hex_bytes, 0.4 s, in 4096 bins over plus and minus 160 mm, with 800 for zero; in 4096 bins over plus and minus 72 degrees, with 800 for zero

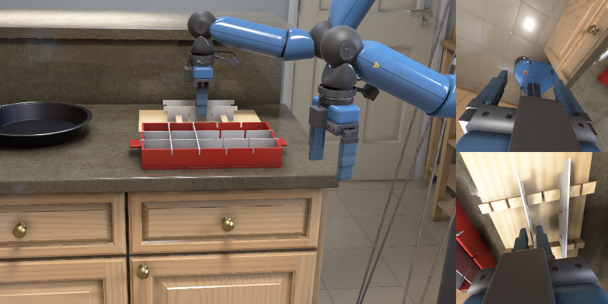R -56 465 1566, 0 100 0, -13 0 99, 20. L 209 421 1084, 0 100 0, -37 0 93, 94. Base. Camera 507, 1 35 94, 100 -3 0

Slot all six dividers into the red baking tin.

81080281E800800800FFF800800800800800800000800800800
